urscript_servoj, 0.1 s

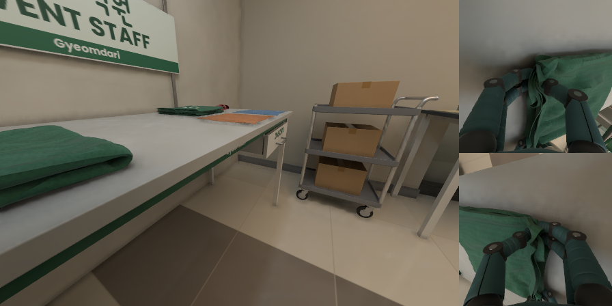R joints 140 -15 -83 57 98 -104 -16, 323 225 821, 17 -36 -92, -39 83 -40, 3, tips 0 -11 143, 12 10 145, -12 10 145. L joints 103 102 -79 113 -68 56 -35, 497 306 821, 18 -36 -91, 38 -83 41, 3, tips 0 10 143, 12 -10 144, -12 -11 145. Torso joints 333. Base. Head -34 20. Camera 166 -52 895, 78 -53 -34, -56 -83 0
servoj([2.4471, -0.2627, -1.4469, 0.9888, 1.7084, -1.8189, -0.2782]) # right
rq_move(248) # right
set_thumb([0.000, -0.011, 0.143]) # right
set_index([0.012, 0.010, 0.145]) # right
set_middle([-0.012, 0.010, 0.145]) # right
servoj([1.7996, 1.7870, -1.3773, 1.9807, -1.1822, 0.9802, -0.6175]) # left
rq_move(249) # left
set_thumb([0.000, 0.010, 0.143]) # left
set_index([0.012, -0.010, 0.144]) # left
set_middle([-0.012, -0.011, 0.145]) # left
set_torso([0.333])
set_base([0.000, 0.000, 0.0000])
set_head([-0.5983, 0.3499])

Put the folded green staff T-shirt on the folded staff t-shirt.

servoj([2.4678, -0.2601, -1.4696, 0.9888, 1.7426, -1.8006, -0.2815]) # right
rq_move(255) # right
set_thumb([0.000, 0.009, 0.133]) # right
set_index([0.012, -0.006, 0.138]) # right
set_middle([-0.012, -0.006, 0.138]) # right
servoj([1.8006, 1.7872, -1.3770, 1.9804, -1.1803, 0.9825, -0.6177]) # left
rq_move(255) # left
set_thumb([0.000, -0.008, 0.133]) # left
set_index([0.012, 0.005, 0.137]) # left
set_middle([-0.012, 0.005, 0.138]) # left
set_torso([0.335])
set_head([-0.5972, 0.3505])
